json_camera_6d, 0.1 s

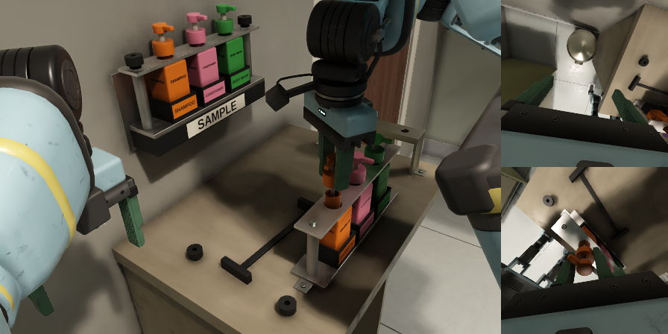R 123 11 615, 5 84 54, -37 -49 79, 33. L -176 110 462, 6 84 54, 61 -46 65, 110. Base. Camera 1309, -6 -84 -54
{"right": {"position": [0.123, 0.011, 0.615], "rotation": [-0.928, 0.240, -0.285, -0.369, -0.485, 0.792], "gripper": 0.033}, "left": {"position": [-0.176, 0.110, 0.462], "rotation": [-0.793, -0.289, 0.537, 0.607, -0.456, 0.651], "gripper": 0.110}, "base": [0.000, 0.000, 0.000]}

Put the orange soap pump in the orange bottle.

{"right": {"position": [0.124, 0.021, 0.620], "rotation": [-0.931, 0.243, -0.274, -0.361, -0.483, 0.798], "gripper": 0.026}, "left": {"position": [-0.176, 0.110, 0.462], "rotation": [-0.792, -0.289, 0.537, 0.607, -0.455, 0.651], "gripper": 0.110}, "base": [0.000, 0.000, 0.000]}
